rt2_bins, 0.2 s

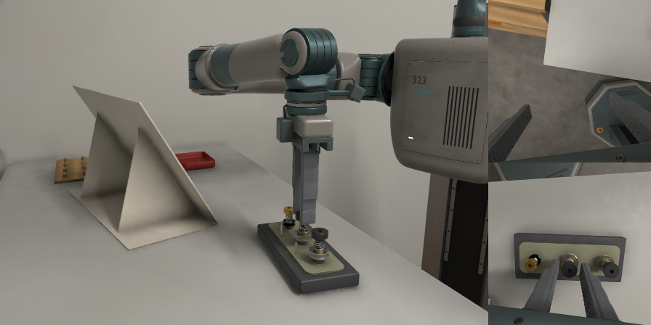R 541 -3 87, 0 0 -100, 50 87 0, 34. L 446 372 197, 0 0 -100, 0 -100 0, 128. Base. Camera 1051 489 361, -60 -76 -26, -79 62 -1

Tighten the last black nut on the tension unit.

0 128 128 128 128 128 216 187 128 128 128 128 128 128 0 128 128 128
